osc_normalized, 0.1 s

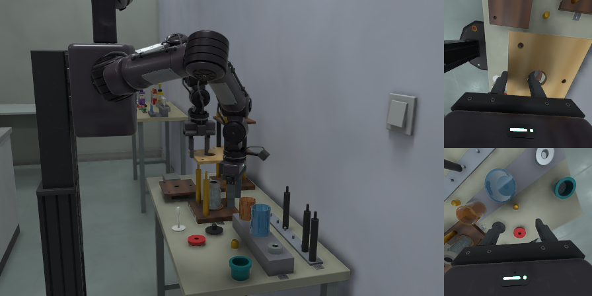R 405 -236 162, 0 0 -100, -49 -87 0, 75. L 366 84 223, -1 0 -100, 100 3 -1, 44. Base. Camera 56 -1367 602, 26 94 -23, 97 -26 1

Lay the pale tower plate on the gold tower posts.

[0.000, -0.002, -0.001, 0.000, 0.000, 0.000, -0.36, 0.009, -0.048, -0.025, -0.002, 0.002, -0.010, 0.37, 0.000, 0.000, 0.000]
